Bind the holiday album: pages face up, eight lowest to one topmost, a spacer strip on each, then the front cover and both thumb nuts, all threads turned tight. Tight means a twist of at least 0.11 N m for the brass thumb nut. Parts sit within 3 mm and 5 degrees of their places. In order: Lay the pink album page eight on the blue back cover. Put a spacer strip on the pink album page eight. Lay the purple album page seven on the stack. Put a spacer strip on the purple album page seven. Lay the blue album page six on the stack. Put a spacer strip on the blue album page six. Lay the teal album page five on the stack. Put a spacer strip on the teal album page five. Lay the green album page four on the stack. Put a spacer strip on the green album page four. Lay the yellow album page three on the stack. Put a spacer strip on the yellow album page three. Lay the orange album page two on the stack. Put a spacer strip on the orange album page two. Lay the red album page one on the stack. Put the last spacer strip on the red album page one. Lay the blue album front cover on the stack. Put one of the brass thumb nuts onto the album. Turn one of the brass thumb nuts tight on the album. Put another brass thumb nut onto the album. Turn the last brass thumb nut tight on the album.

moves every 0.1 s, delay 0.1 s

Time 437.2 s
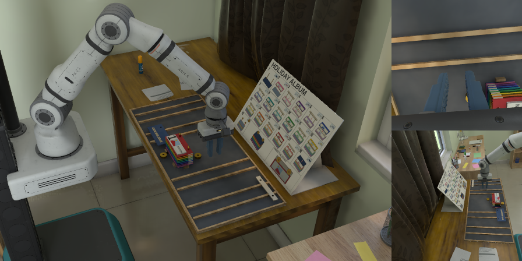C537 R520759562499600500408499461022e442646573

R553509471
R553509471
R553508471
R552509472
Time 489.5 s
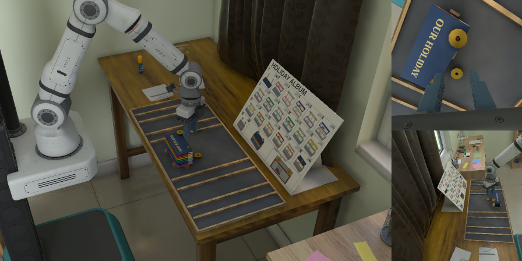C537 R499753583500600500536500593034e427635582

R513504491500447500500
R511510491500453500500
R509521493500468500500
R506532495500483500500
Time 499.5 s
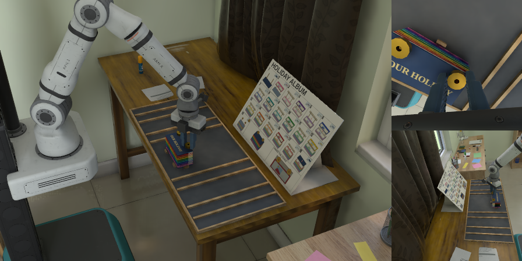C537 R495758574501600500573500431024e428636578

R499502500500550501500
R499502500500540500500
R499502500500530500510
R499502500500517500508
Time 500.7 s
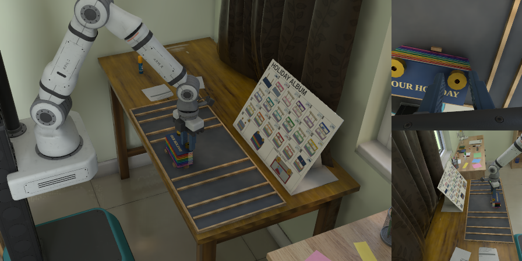C537 R495759574500600500578500437032e428636578

R500500500500440500500
R500500500501440500500
R500499500501440500500
R500500500500440500500
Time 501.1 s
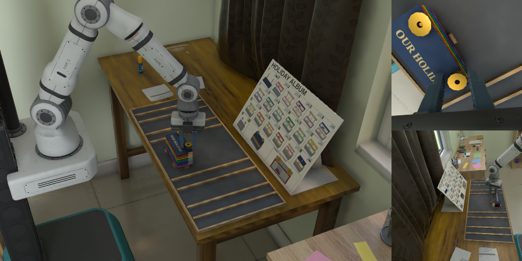C537 R495759574500600500599500515032e428636578

R500500500500440500500
R500500500500440500500
R500500500500440500500
R500500500500440500500
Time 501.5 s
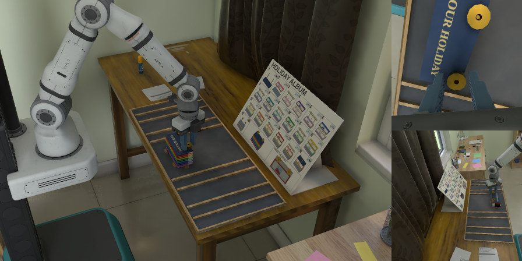C537 R495759574500600500556500583032e428636578

R500499500500440500500
R500500500500440501500
R500500500500440500500
R500500500500440500500
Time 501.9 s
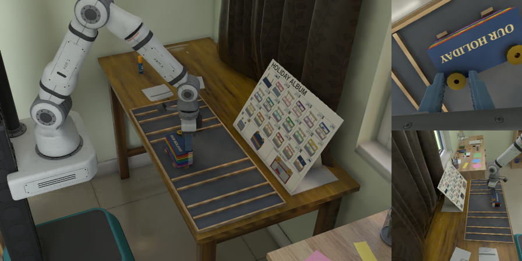C537 R495759574500600500476500597032e428636578

R500499500500441500500
R500500500500441500500
R500500500500440500500
R499500499500440500500
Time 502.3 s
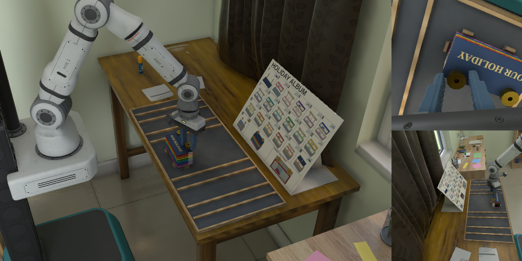C537 R495759574500600500413500549032e428636578

R499499500500440500500
R500500500500440500500
R500500500500440501500
R500500500500440501500
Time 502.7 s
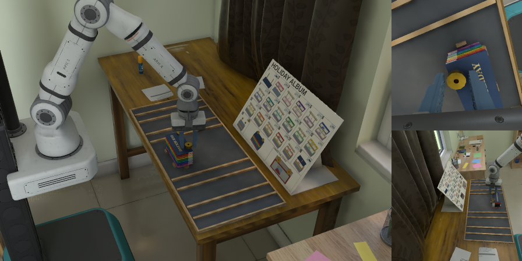C537 R495759574500600500405500469032e428636578

R500500500500440500500
R500500500501440500500
R500500500501444500469
R500500500500463500500
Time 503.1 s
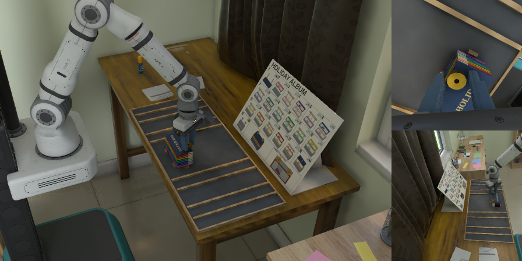C537 R495759574500600500458500409032e428636578

hold
R500499500500497500500
hold
hold
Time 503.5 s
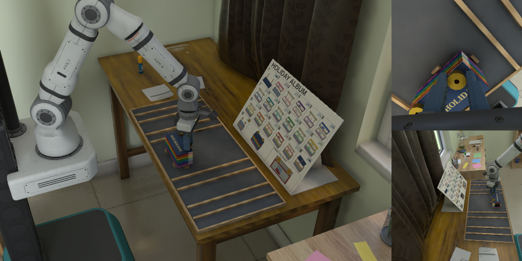C537 R495759574500600500471500404024e428636578

hold
hold
hold
hold
hold
R500498500
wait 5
R500500500500525500500
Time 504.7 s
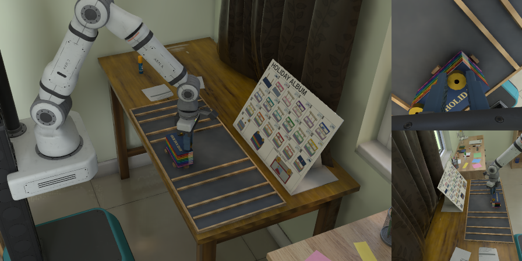C537 R495759574500600500471500404024e428636578

R500500500500549500500
R500500500500563500500
R499500500500564500500
R499500500500564500500
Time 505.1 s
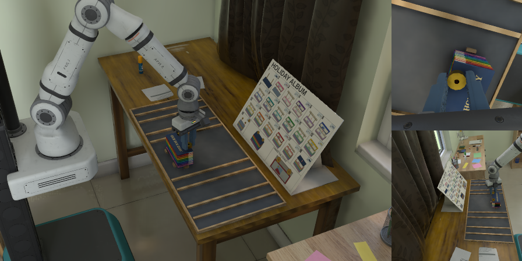C537 R495759574500600500413500451024e428636578

R499500500499564500500
R500500500499564500500
R500500500499564500500
R500500500500564500500
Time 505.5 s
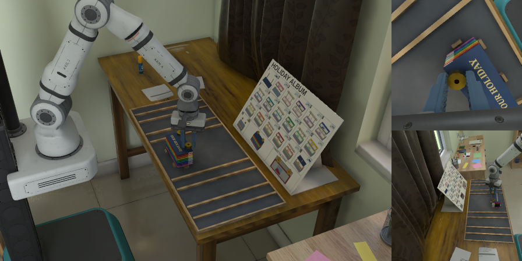C537 R495759574500600500407500536024e428636578

R499500500500564500500
R499500500500565500500
R499500500500565500500
R499500500500564501500
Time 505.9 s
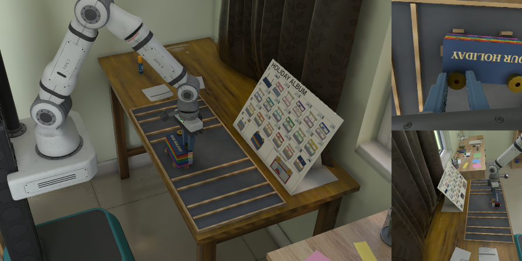C537 R495759574500600500459500591024e428636578

R499500500500564501500
R499500500499564500500
R499500500499564500500
R499500501500564500500
